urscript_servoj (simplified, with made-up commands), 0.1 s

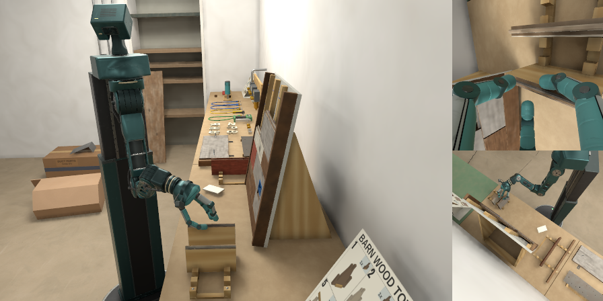R joints 5 9 119 47 -63 158, 542 108 999, 41 50 -76, -74 -30 -60, 36, tips 0 -26 153, 23 13 153, -23 13 152. Torso joints 698. Base. Camera 1419 -310 1589, -82 46 -34, 49 87 -2
servoj([0.0915, 0.1558, 2.0724, 0.8181, -1.0950, 2.7660])
rq_move(193)
set_thumb([0.000, -0.026, 0.153])
set_index([0.023, 0.013, 0.153])
set_middle([-0.023, 0.013, 0.152])
set_torso([0.698])
set_base([0.000, 0.000, 0.0000])

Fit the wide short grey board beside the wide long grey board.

servoj([0.0903, 0.1425, 2.0522, 0.8298, -1.0720, 2.7381])
set_thumb([0.000, -0.026, 0.152])
set_index([0.022, 0.014, 0.153])
